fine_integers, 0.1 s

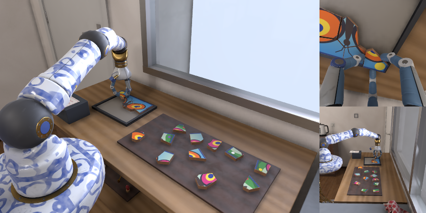R 605 339 34, 0 1 -100, 16 99 1, 43, tips 0 -29 146, 26 15 146, -25 15 147. Base. Camera -54 -512 576, 64 58 -51, 67 -74 -2
60460,33924,3369,2530,31284,119,4252,0,-2909,14641,2579,1456,14638,-2515,1461,14655,0,0,0

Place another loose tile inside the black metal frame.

60511,33880,3355,2480,31289,126,2760,0,-2636,14562,2161,1271,14510,-2116,1304,14539,-5,-3,0
